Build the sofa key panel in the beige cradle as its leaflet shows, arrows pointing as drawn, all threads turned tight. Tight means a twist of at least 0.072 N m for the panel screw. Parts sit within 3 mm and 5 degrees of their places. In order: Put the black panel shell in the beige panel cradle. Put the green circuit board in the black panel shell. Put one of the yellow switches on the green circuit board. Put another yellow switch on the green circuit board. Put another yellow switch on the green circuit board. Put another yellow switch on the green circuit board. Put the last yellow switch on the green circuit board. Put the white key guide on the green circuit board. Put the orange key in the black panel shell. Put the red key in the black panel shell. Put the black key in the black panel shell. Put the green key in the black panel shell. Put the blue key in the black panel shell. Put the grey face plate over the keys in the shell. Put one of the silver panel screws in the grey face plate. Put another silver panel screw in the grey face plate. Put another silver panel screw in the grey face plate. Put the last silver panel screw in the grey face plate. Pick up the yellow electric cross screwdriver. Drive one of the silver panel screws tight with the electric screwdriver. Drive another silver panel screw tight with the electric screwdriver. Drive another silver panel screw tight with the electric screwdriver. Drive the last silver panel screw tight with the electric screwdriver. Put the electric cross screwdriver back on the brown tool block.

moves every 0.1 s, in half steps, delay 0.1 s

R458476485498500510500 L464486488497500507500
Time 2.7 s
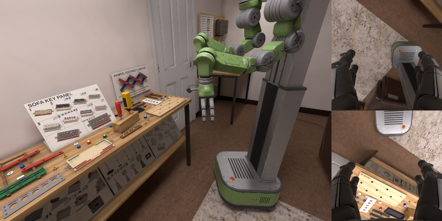C525 R559566519505600502491503400126t518426647i518574647m482574647r482426647e616530536 L542582418503600501510499600126t518574647i518426647m482426647r482574647e603536437

R459504488
R455530488496500509500
R457558507497500505500
R459578536499500502500e555532528 L471488486499500506500
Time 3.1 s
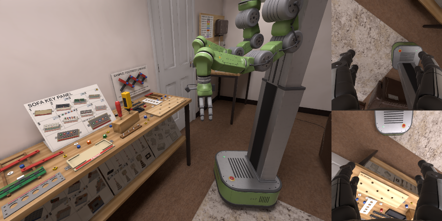C525 R556575521505600502490502401126t518426647i518574647m482574647r482426647e615537537 L541583420503600500510500599126t518574647i518426647m482426647r482574647e603535438

R468572573e568514534
R480550605499500502500e579504535
R492534622
R497532629
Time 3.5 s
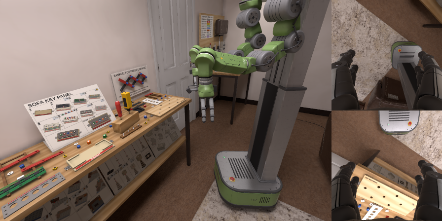C525 R554586537505600501491502400126t518426647i518574647m482574647r482426647e617539539 L542583418503600501510499600126t518574647i518426647m482426647r482574647e603535437

R505534630
R510536630503500499500
R513536623503506499500
R516534613503516499500
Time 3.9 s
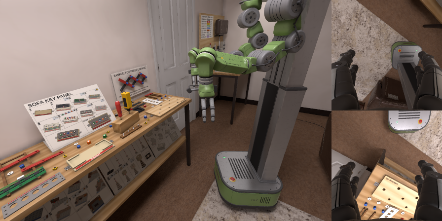C525 R556592567504600501489501401126t518426647i518574647m482574647r482426647e619542544 L542583418503600501509499600126t518574647i518426647m482426647r482574647e604535437

R521536611503532499500
R525538616502548501500
R534540617502558501500
R540540618502562501500
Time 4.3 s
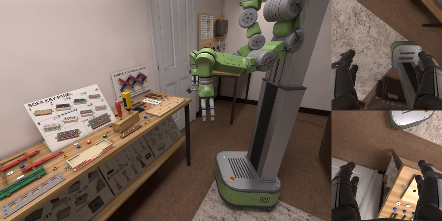C525 R561597589504600499464501407126t518426647i518574647m482574647r482426647e618544548 L542584419504600501510499600126t518574647i518426647m482426647r482574647e603536437

R546544614502562501500
R554546611504562500500
R563550607504562500500
R568552600502562501500
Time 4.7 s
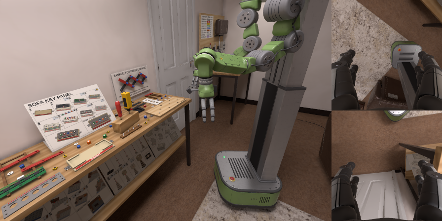C525 R574607616502600499423501436126t518426647i518574647m482574647r482426647e618548556 L543584419504600501510498600126t518574647i518426647m482426647r482574647e603536437

R577556591502562501500 L456478486
R586560580504562500500
R592564563504560500500
R596568545503560499500
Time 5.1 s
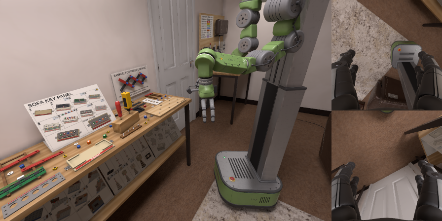C525 R592619633500600499403500476126t518426647i518574647m482574647r482426647e621551562 L543584419504600501510498600126t518574647i518426647m482426647r482574647e603536437

R589564526503554499500 L457476484
R576556507503546499500
R572558487503530499500
R582568470
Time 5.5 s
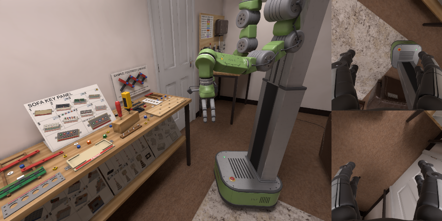C525 R610631636500600500400500508126t518426647i518574647m482574647r482426647e626555559 L544584419505600501509498600126t518574647i518426647m482426647r482574647e604536437

R585576451
R580576433 L449470483
R570572420501500498500
R561570412 L449470483
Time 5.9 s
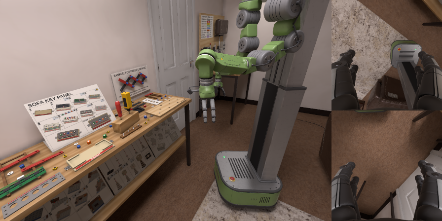C525 R628647624499600500400499509126t518426647i518574647m482574647r482426647e631558547 L543584419505600502509498600126t518574647i518426647m482426647r482574647e603536437

R548562412
R537556416
R525546428
R518538438
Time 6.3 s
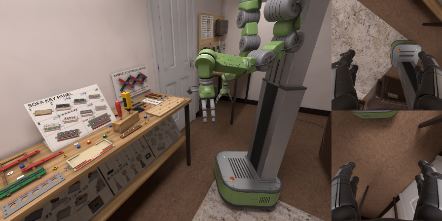C525 R638658606499600500400499509126t518426647i518574647m482574647r482426647e632559534 L543584418505600501509498600126t518574647i518426647m482426647r482574647e603536437

R512530450
R506524463 L452472484
R501516478
R496508489 L454474485497500512500
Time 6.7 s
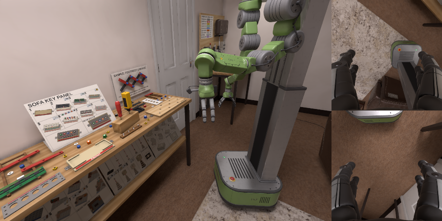C525 R641662598500600501400499509126t518426647i518574647m482574647r482426647e631559530 L543584418504600501510498600126t518574647i518426647m482426647r482574647e603535437

hold
hold
hold
hold
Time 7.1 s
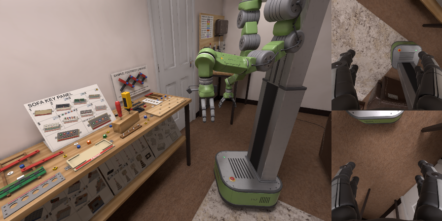C525 R641663598500600501400500509126t518426647i518574647m482574647r482426647e631559529 L542584418504600501510498600126t518574647i518426647m482426647r482574647e603535437

hold
R489504499
R487506499
hold
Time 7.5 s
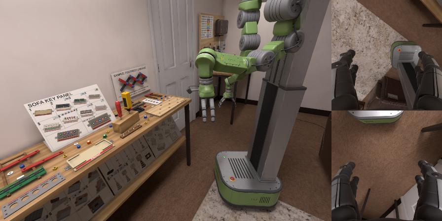C525 R641663598500600501400500509126t518426647i518574647m482574647r482426647e631559529 L543584418504600501509498600126t518574647i518426647m482426647r482574647e603535437

R490504498
hold
hold
hold
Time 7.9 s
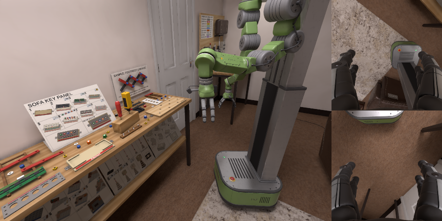C525 R641663598500600501400500509126t518426647i518574647m482574647r482426647e631559529 L543584418504600501509498600126t518574647i518426647m482426647r482574647e603535437

L453476487
L451480491497500512500
L447482495498498514500
L445486499498498514500
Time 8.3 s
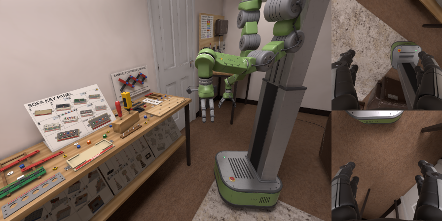C525 R641663598500600501400500509126t518426647i518574647m482574647r482426647e631559529 L541584419502600502509498600126t518574647i518426647m482426647r482574647e603536437

L443490504500498515500
L440492510500496518500
L439496513500496520500
L439500518499496522500e560494523
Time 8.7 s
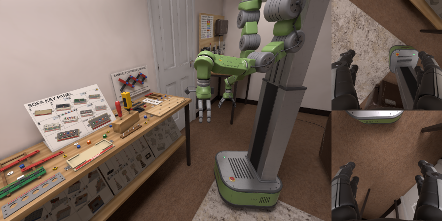C525 R641663598500600501400500509126t518426647i518574647m482574647r482426647e631559529 L538587423497600503507497600126t518574647i518426647m482426647r482574647e604537438

L437504521501496522500e561494524
L435506525502496525500e564496523
L434510529502498525500e564498523
L434512529501498527500e567498522
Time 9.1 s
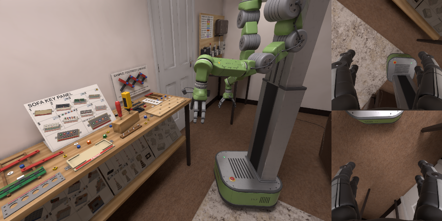C525 R641663598500600501400500509126t518426647i518574647m482574647r482426647e631559529 L530591431484599504504497600126t518574647i518426647m482426647r482574647e607539440

Re497500539 L433514530500498529500e571502522
L431514534501498531500e575506519
L434514538500502533500e577502518
L438512539496506536500e583502517
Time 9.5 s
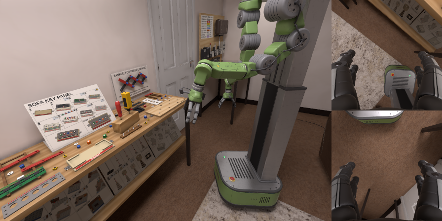C525 R641663598500600500400500509126t518426647i518574647m482574647r482426647e631559529 L521595439465594504504497600126t518574647i518426647m482426647r482574647e610541442

L441502541492516540500e593502515
Re496502538 L452488542483534545500e603506511
L462466540472548546500e610500505
L475452535462556544500
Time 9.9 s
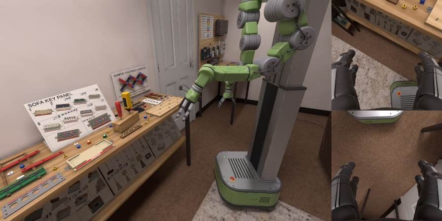C525 R641663598500600501400500509126t518426647i518574647m482574647r482426647e631559529 L513593447443582505521509597126t518574647i518426647m482426647r482574647e616544443

L488450530456556541500
L498450528456550543500
L495456524474532545500
L491480515514500540500e605486487
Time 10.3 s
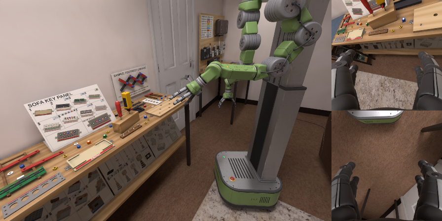C525 R641663598500600501400500509126t518426647i518574647m482574647r482426647e631559529 L511578454422562508545547576126t518574647i518426647m482426647r482574647e627545443

L487512500559470530500e590484487
L484532488591454523500e580484489
L488536474603454521500e577486492
L490516469604460529500
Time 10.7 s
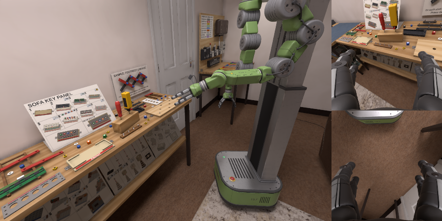C525 R641663598500600501400500509126t518426647i518574647m482574647r482426647e631558529 L508577455407535509512507599126t518574647i518426647m482426647r482574647e634547443

L488486468607466537500
L492464470603474544500e565478488
L500452462597478547500e561470487
L510452450595478547500
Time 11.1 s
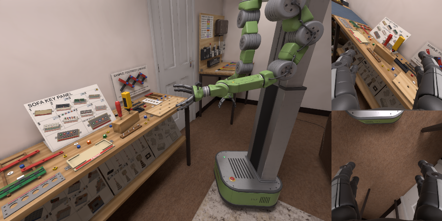C525 R641663597500600501400500509126t518426647i518574647m482574647r482426647e631558529 L509569454400503503501437578126t518574647i518426647m482426647r482574647e636549442

L520470419593470541500
L529488390592460539500
L537508365584448537500
L549528344576436531500
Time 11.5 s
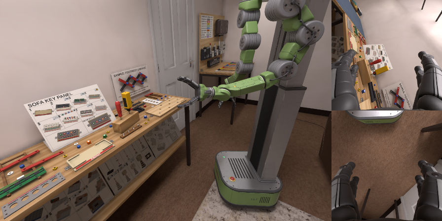C525 R641663598500600501400500509126t518426647i518574647m482574647r482426647e631558529 L516563434406482470510404526126t518574647i518426647m482426647r482574647e637550442

L564544334567426527500
L582556339564420523500
L592562355565418526500
Re496506538 L592558379567416531500e521476492
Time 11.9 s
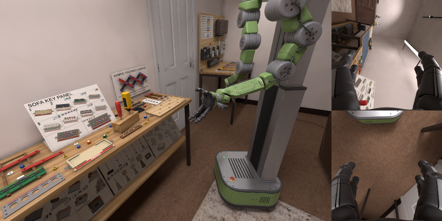C525 R641663598500600501400500509126t518426647i518574647m482574647r482426647e631558529 L534572399440493420528405487126t518574647i518426647m482426647r482574647e635550443

L584552405569414541500
L573550435570416548500
L558550465570418553500
L539552492569422555500
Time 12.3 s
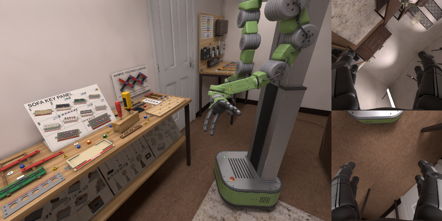C525 R641663598500600501400500509126t518426647i518574647m482574647r482426647e631558529 L553581384491528404571434474126t518574647i518426647m482426647r482574647e625550443

L520548514567426551500
L501540531562432547500
L485532546561440544500
L470522554558446540500
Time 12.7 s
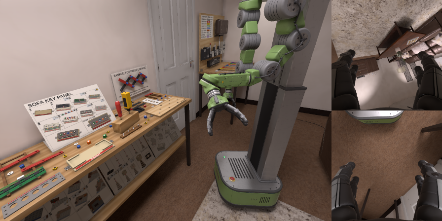C525 R640663598500600501400500509126t518426647i518574647m482574647r482426647e631558529 L557589391516569429596473495126t518574647i518426647m482426647r482574647e615548442

L459508556554452536500
L451496557550458534500
L447486552546464530500
L442480548541470526500
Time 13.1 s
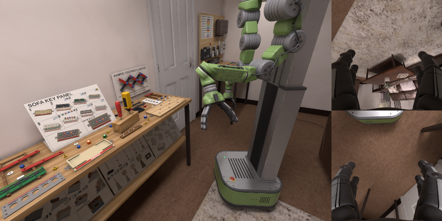C525 R641663598500600501400500509126t518426647i518574647m482574647r482426647e631558529 L552590405515592463597493522126t518574647i518426647m482426647r482574647e608546440

L440474543537476524500
L445472534531480523500
L448468526526484521500
L453472520521486516500
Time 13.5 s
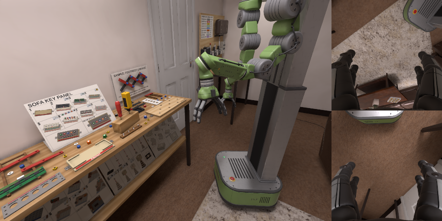C525 R641663598500600501400500509126t518426647i518574647m482574647r482426647e631558529 L545585415506599488593499536126t518574647i518426647m482426647r482574647e604545438

L457474513516490512500
L462480506511494510500
L467486500
hold
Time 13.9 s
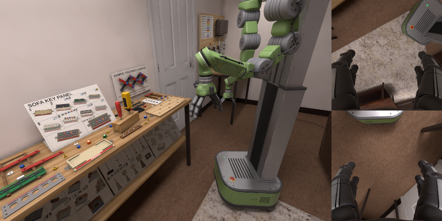C525 R641663598500600501400500509126t518426647i518574647m482574647r482426647e631558529 L542582419503600497591499541126t518574647i518426647m482426647r482574647e603544437

hold
hold
hold
L472494489
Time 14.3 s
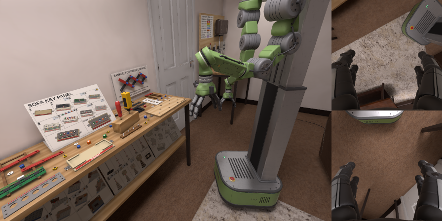C525 R641663598500600501400500509126t518426647i518574647m482574647r482426647e631558529 L542582419502600497591499541126t518574647i518426647m482426647r482574647e603544437

L473498487
hold
hold
L471494491
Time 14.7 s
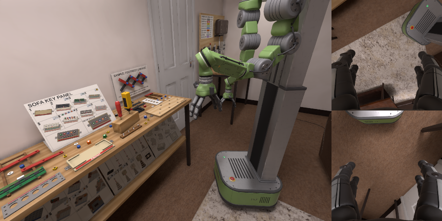C525 R641663598500600501400500509126t518426647i518574647m482574647r482426647e631558529 L542583418502600497591499541126t518574647i518426647m482426647r482574647e603544437

hold
hold
R493500501 L460492501499502506500
R495498502498502499500 L441490517499506506500
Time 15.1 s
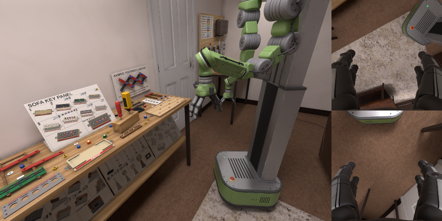C525 R641663598500600501400500509126t518426647i518574647m482574647r482426647e631558529 L541583419502600498591499541126t518574647i518426647m482426647r482574647e602545437

R495498502 L420488535499510506500
L400486548499514506500
L391492559500516504500
L387498567501518503500
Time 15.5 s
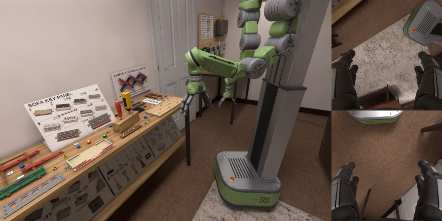C525 R641662598500600500401500510126t518426647i518574647m482574647r482426647e631558529 L527582429502600498595499532126t518574647i518426647m482426647r482574647e590543438

L389500572501520503500
L394502576502520501500e469472538
L403506585502518501500e475472544
L415510593502514501500
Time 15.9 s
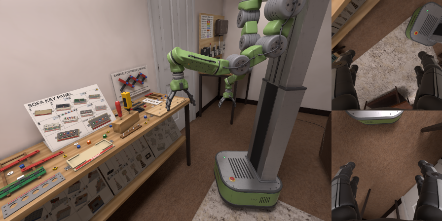C525 R641662598500600500401500510126t518426647i518574647m482574647r482426647e631558529 L508580446502600499598498519126t518574647i518426647m482426647r482574647e574537442

L436512598502510501500
L458508604
L486510601500502500500
L509514590
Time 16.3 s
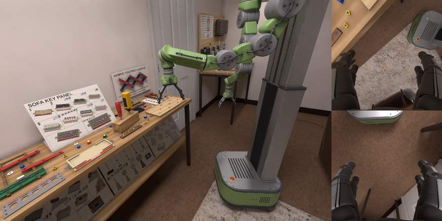C525 R641662598500600500401500510126t518426647i518574647m482574647r482426647e631559529 L500578468501600500599499515126t518574647i518426647m482426647r482574647e566533452

L516514574500502500500
L511516562
L505518551
L500520538500500500500
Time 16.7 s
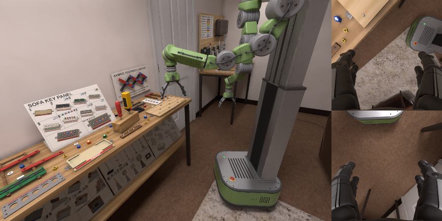C525 R641662598500600500401500510126t518426647i518574647m482574647r482426647e631559529 L505579482500600500599500515126t518574647i518426647m482426647r482574647e569535457

L495516524
hold
L489512504
hold
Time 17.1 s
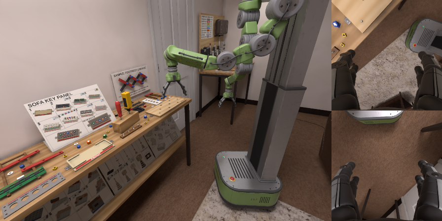C525 R641662598500600500401500510126t518426647i518574647m482574647r482426647e631559529 L506580485500600500599500515126t518574647i518426647m482426647r482574647e570536458

hold
hold
hold
L488510503
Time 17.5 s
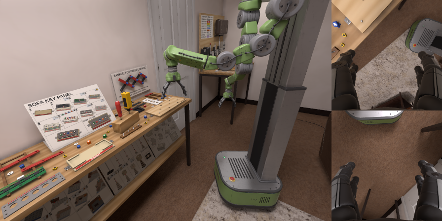C525 R641662598500600500401500510126t518426647i518574647m482574647r482426647e631559529 L506580485500600500599500515126t518574647i518426647m482426647r482574647e570536458

hold
hold
hold
B502501497
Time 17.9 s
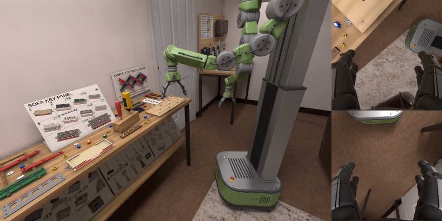C525 R641662598500600500401500510126t518426647i518574647m482574647r482426647e631559529 L506580485499600500599500515126t518574647i518426647m482426647r482574647e570536458

B506503487
B511506472
B517508457
B523510445
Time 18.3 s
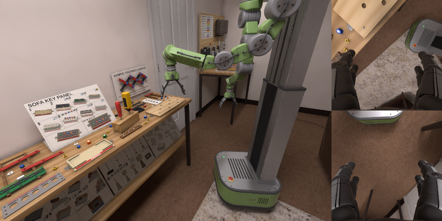C525 R645662596499600500401499517126t518426647i518574647m482574647r482426647e630559527 L502579493499600500600501508126t518574647i518426647m482426647r482574647e563536461

B527511435
B530512428
L487526505 B531513424
L495528506495502496500 B531513424
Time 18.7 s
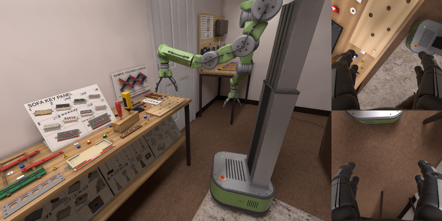C525 R653662590500600500407500537126t518426647i518574647m482574647r482426647e625559526 L491579518499600501599501488126t518574647i518426647m482426647r482574647e545535476

R493506506498500499500 L499524506 B528514426
R500504504 L501504507 B523514433
R512500499 L515490500 B518514440
R518494484 L526478481503500504500 B513511444
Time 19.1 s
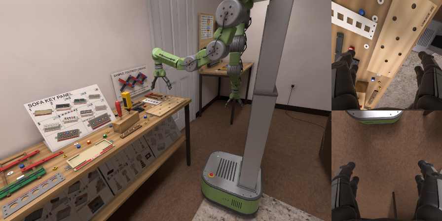C525 R655663588501600498414502552126t518426647i518574647m482574647r482426647e619559528 L482583545501600498596498471126t518574647i518426647m482426647r482574647e536537488

L524482467 B508508455
L520488467 B506511467
R515500487 L520486481502498501500 B504515475
B503521488
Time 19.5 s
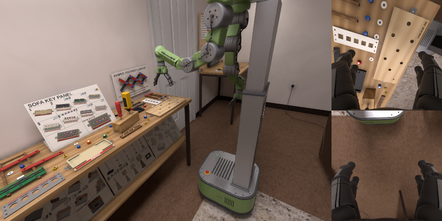C525 R662662584501600500421501561126t518426647i518574647m482574647r482426647e618558531 L486581560500600500592500460126t518574647i518426647m482426647r482574647e538539496

L528492497500500500500 B505531501
L542484486 B515539498
L549500466 B526544497
L539530459 B533546502
